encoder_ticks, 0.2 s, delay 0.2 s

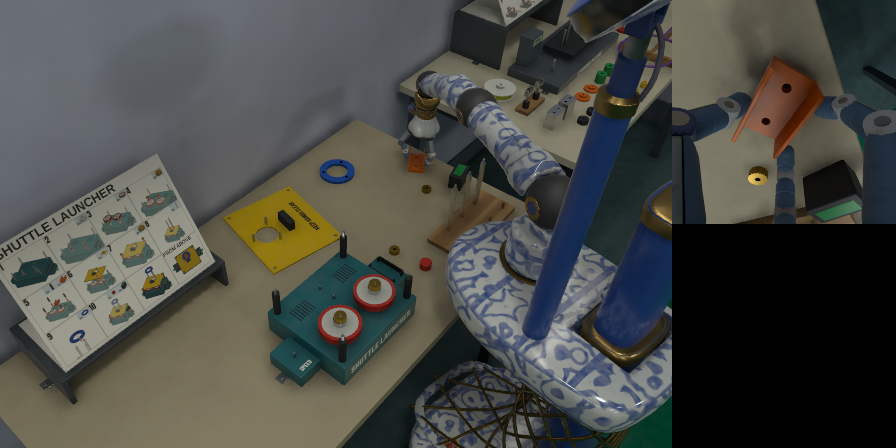R joints 19 83 -13 35 16 63 108, 652 -242 779, 0 1 -100, -72 -70 -1, 58, tips 0 -40 146, 30 19 146, -30 19 146. Torso joints 586. Base. Camera -418 936 2022, 56 -44 -70, -62 -78 0
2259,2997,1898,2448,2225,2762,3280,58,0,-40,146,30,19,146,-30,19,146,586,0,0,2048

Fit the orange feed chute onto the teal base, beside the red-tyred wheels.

2251,2957,1899,2502,2224,2750,3271,42,0,-25,143,22,7,143,-21,6,142,586,0,0,2048
